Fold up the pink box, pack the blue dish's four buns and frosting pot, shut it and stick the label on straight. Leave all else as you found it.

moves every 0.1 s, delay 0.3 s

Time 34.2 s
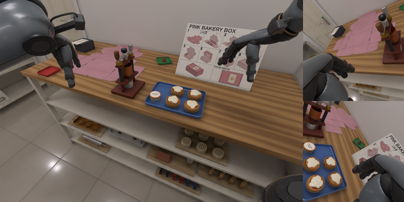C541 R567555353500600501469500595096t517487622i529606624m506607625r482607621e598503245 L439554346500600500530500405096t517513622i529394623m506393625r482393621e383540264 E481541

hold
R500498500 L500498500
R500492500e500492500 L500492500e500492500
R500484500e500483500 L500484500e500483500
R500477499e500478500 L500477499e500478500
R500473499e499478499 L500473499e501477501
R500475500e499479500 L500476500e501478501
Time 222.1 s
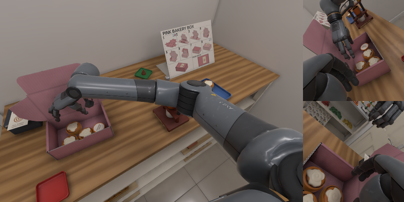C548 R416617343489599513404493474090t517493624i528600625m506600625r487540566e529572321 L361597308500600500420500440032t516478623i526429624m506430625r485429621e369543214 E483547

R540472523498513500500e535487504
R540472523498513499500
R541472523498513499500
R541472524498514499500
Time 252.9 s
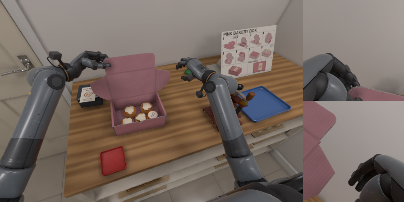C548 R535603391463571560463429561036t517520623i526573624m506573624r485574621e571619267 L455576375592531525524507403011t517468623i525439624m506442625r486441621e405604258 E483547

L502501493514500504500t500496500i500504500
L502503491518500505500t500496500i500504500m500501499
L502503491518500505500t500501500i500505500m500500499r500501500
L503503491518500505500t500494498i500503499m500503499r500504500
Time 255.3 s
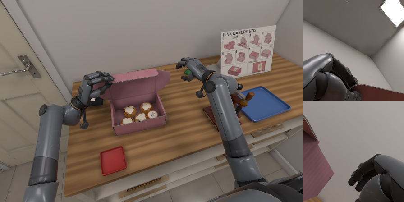C547 R535603392463571560463429561036t517520623i526573624m506573624r485574621e570619268 L458588361585500553501600498000t518459623i524445625m506447625r487450622e423617250 E483547

L498517504516501505500
L498517505516501505500
L498516505515500505500i499516493r501510495
L499512503509500503500
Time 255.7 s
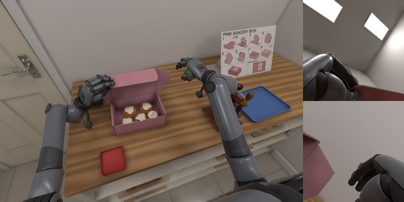C547 R535603392463571560463429561036t517520623i526573624m506573624r485574621e570619268 L458593361585493553495597522000t517460623i524446624m506447626r487448622e426613258 E483547

hold
L500506500498501501500
hold
L499505501
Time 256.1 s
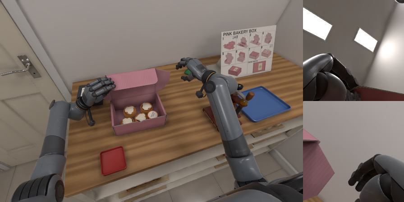C548 R535603392463571560463429561036t517520623i526573624m506573624r485574621e571619267 L458597362585485551489589544000t516460623i524446624m506447626r487447623e425607267 E483547

R499502502 L499504501497501500500t501481492i499511495m500511494r501508496
R495510504503500502500 L500501500490501498500t500493498i500504499m500504499r500503499
R491518506506500504500 L500497499483501496500t500501500i500499500m500499500r500499500
R491522507508500504500 L500494498481501495500t500501500i500499500m500499500r500499500e500517474
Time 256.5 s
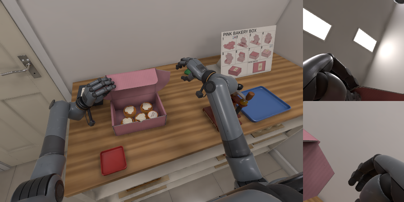C547 R535603392463571560463429561036t517520623i526573624m506573624r485574621e571619268 L458597362585486550489589544000t516460623i524447624m506447626r487447623e425607268 E483547

R493520506508500504500 L501492497481500495500t500501499i500498499m500499499r500499499e498515474
R497512504505500503500 L502491498481500494500t500502499i500498499m500499499r500499499e498513475
R499504502 L501491498481500494500t500505500i501494500m500494500r500495499e498511478
L500490499481501494500t500511500i501487500m500491499r499489499
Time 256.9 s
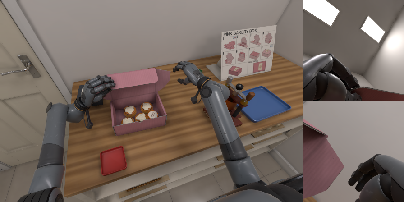C548 R532610394460563566467422554036t517520623i526573624m506573624r485574621e570620265 L458594361585493552494597523001t516462624i524444625m506444626r487444623e426612260 E483547

L500489500481500495500t500515501i502483500m500486499r498484499e488505481
L500489501481500495500i502482499m500483497r499486498e483502483
L500490501482500495500i501486499m500491499r499493499e483500485
L500489501482500494500t500503500i500498500m500498500e482498488
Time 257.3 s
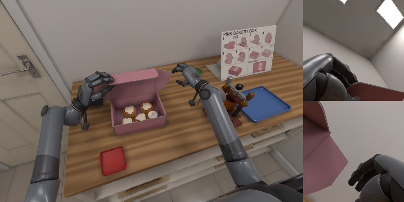C548 R531612395459560568468420551036t517520623i526573624m506573624r485573621e571620265 L458590361585501553501600495018t516470623i525434624m506436625r486436622e424616251 E483547

L499489501482500495500i499505501
L494489499482500495500i499507501r500501500
L488489496483500495500
L481490493483499496500
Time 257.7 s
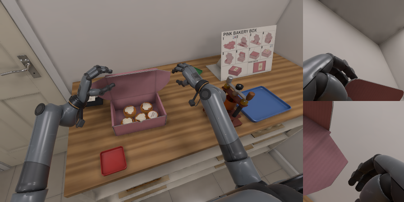C548 R531612395459560568468420551036t517520623i526573624m506573624r485573621e571620265 L458586361585510551508594468039t516479624i527421624m506426624r485426621e416616244 E483547

L475490492483499499500
L470491493486499506500e445457488
L469492496490499513500
L470494498493499517500
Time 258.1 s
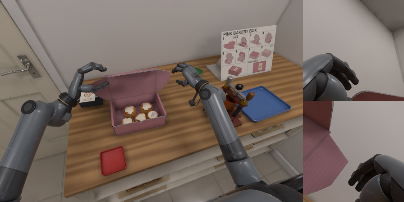C548 R531612395459560568468420551036t517520623i526573624m506573624r485573621e571620265 L452582359586519548513582444036t516479624i526427624m506426624r485427621e402611239 E483547

L472496500495498518500
L474499500496497518500
L475502500496496518500
L476505500497494517500
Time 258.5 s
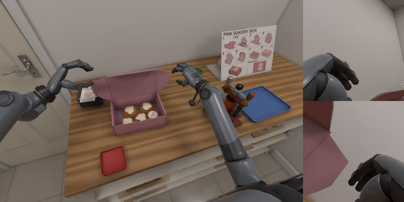C548 R531612395459560568468420551036t517520623i526573624m506573624r485573621e571620265 L439580358579542545499575434036t516479624i526427624m506426624r485427621e381592235 E483547

L479508501498491516500e483446493
L485509500499491512500e487446496
L491507500500493508500e492448500
L494508500500494506500e497448507
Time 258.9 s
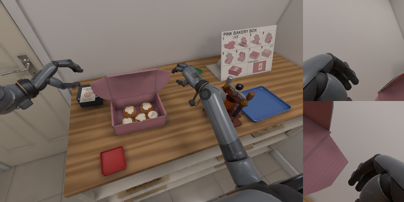C548 R531612395459560568468420551036t517520623i526573624m506573624r485573621e571620265 L427583359562562548486569429036t516479624i526427624m506426624r485427621e372574233 E483547

R500500500e501496499 L491507501501494506500e501447509
Re497501499 L489511501501491507500e504453511
L489517499502488508500e506464512
L489519500502485510500e506475512
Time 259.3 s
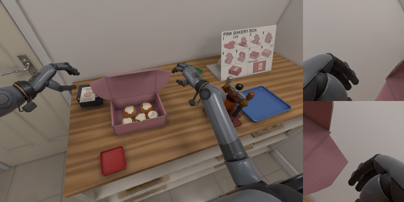C548 R531612395459560568468420551036t517520623i526573624m506573624r485573621e571620265 L422587359548569555485568428036t516479624i526427624m506426624r485427621e368552233 E483547

L490521501502484510500
L493524502503484509500
L496527504504485509500
L506531509507488507500
